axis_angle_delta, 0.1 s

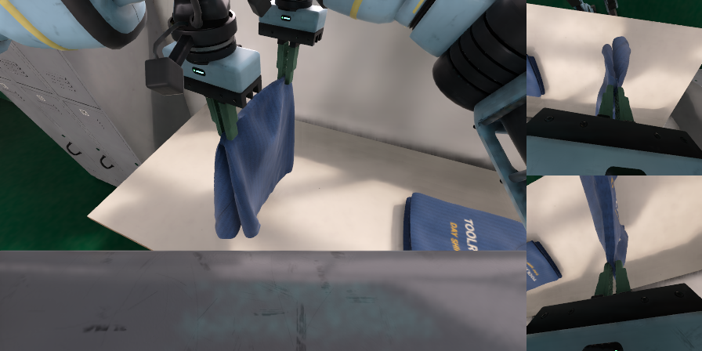R 532 -48 1217, -4 3 -100, 50 86 0, 7. L 354 59 1217, 4 -3 -100, 50 87 0, 6. Base. Head 0 52. Camera 91 0 1432, 62 0 -79, 0 -100 0

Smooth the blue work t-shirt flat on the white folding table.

right position: 0.0 -0.8 0.3; rotation: 0.00 0.00 -1.00 4.7; gripper: 0.8
left position: 0.9 0.6 0.3; rotation: 0.00 0.00 -1.00 4.3; gripper: 0.7
base: 0.0 0.0 0.0
